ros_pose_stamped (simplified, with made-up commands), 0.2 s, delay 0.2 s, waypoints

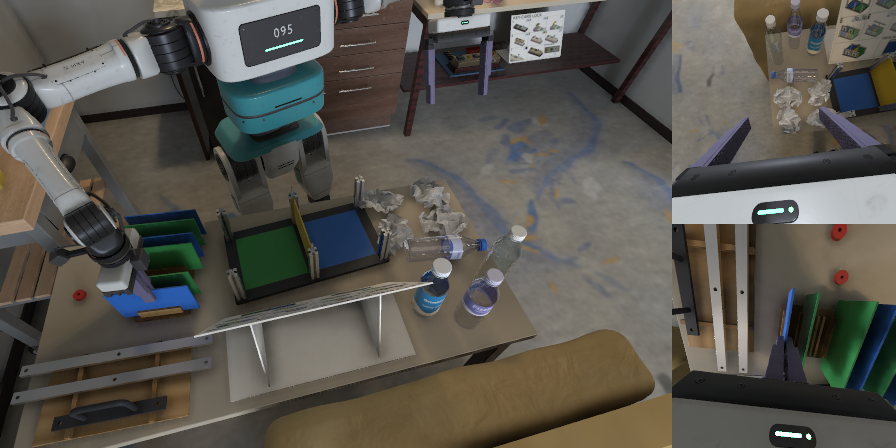R 385 -508 857, 0 0 -100, -91 42 0, 3. L 429 311 1109, 42 -12 -90, -29 -96 0, 128. Base. Camera 939 -373 1616, -52 34 -79, 54 84 1
right_pose: {position: {x: 0.3851, y: -0.5084, z: 0.8573}, orientation: {x: 0.540, y: -0.842, z: -0.001, w: 0.001}}
right_gripper: {position: 0.0029}
left_pose: {position: {x: 0.4291, y: 0.3110, z: 1.1091}, orientation: {x: 0.964, y: -0.144, z: 0.221, w: 0.031}}
left_gripper: {position: 0.1280}
base: {forward: 0.0000, left: 0.0000, turn_left: 0.000}

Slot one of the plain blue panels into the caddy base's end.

right_pose: {position: {x: 0.3848, y: -0.5086, z: 0.8976}, orientation: {x: 0.542, y: -0.840, z: 0.002, w: 0.005}}
right_gripper: {position: 0.0000}
left_pose: {position: {x: 0.4291, y: 0.3106, z: 1.1097}, orientation: {x: 0.964, y: -0.143, z: 0.220, w: 0.032}}
base: {forward: 0.0001, left: -0.0001, turn_left: 0.000}
